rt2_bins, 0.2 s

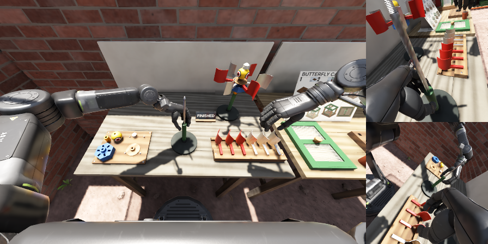R 344 -337 253, 0 0 -100, 1 100 0, 34, tips 15 22 124, 21 72 125, 4 71 125, -12 72 122, -28 74 109. L 430 -3 154, -33 -22 -92, -57 82 1, 28, tips 15 -25 124, 21 -69 126, 3 -68 125, -13 -69 122, -28 -71 109. Base. Head 0 50. Camera 69 -1 614, 64 0 -77, 0 -100 0

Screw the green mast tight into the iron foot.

0 128 127 128 128 128 128 164 128 128 128 128 128 128 128 128 128 128 128 128 128 128 128 127 128 128 129 128 164 180 128 128 128 128 128 128 128 128 128 128 128 128 128 128 128 128 128 128 128 128
